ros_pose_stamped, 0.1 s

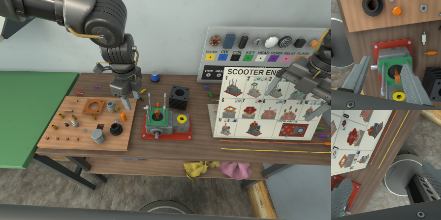R 429 -340 266, 0 0 -100, -76 -65 0, 110. L 489 142 182, 0 0 -100, 94 -35 0, 50. Base. Camera 125 4 607, 61 3 -79, 5 -100 0
right_pose: {position: {x: 0.4289, y: -0.3405, z: 0.2665}, orientation: {x: 0.909, y: -0.417, z: 0.002, w: 0.001}}
right_gripper: {position: 0.1100}
left_pose: {position: {x: 0.4889, y: 0.1425, z: 0.1821}, orientation: {x: 0.821, y: 0.572, z: -0.002, w: 0.001}}
left_gripper: {position: 0.0498}
base: {forward: 0.0000, left: 0.0000, turn_left: 0.000}

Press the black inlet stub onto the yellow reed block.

right_pose: {position: {x: 0.4288, y: -0.3411, z: 0.2664}, orientation: {x: 0.909, y: -0.417, z: 0.002, w: 0.001}}
left_pose: {position: {x: 0.4783, y: 0.1843, z: 0.1434}, orientation: {x: 0.857, y: 0.516, z: -0.001, w: 0.001}}
